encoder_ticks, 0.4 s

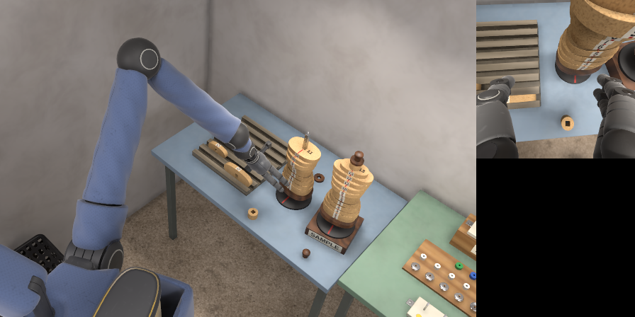R joints -8 134 -124 116 22 -9 -70, -270 -937 156, -30 -46 -83, -83 55 -1, 152, tips 0 -89 177, 15 88 178, -15 87 178. Torso joints 501. Base. Camera -445 397 1645, 15 -67 -73, -96 -29 7
1961,3578,638,3372,2302,1949,1250,152,0,-89,177,15,88,178,-15,87,178,501,0,0,2048

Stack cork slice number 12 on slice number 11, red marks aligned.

1969,3570,686,3276,2346,2196,1235,152,0,-88,177,15,88,178,-15,87,178,501,0,0,2048
